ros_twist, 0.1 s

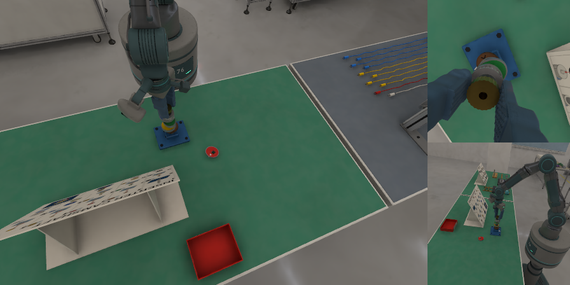R 435 -239 169, 0 1 -100, 53 -85 -1, 32. Base. Camera 828 -401 746, -33 34 -88, 62 78 7

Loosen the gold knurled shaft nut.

twist: {linear: {x: 0.004, y: 0.008, z: -0.003}, angular: {x: 0.01, y: 0.00, z: 0.59}}
gripper: {position: 0.000}
cmd_vel: {linear: {x: 0.000, y: 0.000}, angular: {z: 0.00}}
